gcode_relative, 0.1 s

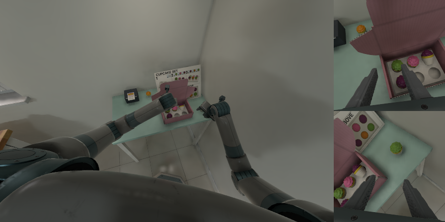R 626 -144 159, 50 14 -86, -42 -83 -38, 66. L 619 130 193, 54 19 -82, 33 -94 0, 56. Base. Head 11 54. Camera 127 14 825, 57 12 -82, 20 -98 0

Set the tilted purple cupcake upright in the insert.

T1 G91 G1 X9.1 Y6.8 Z1.6 A2.9 B2.2 C-4.7 S65.7
T2 G91 G1 X9.9 Y19.0 Z11.6 A-0.3 B-0.2 C-1.3 S56.5
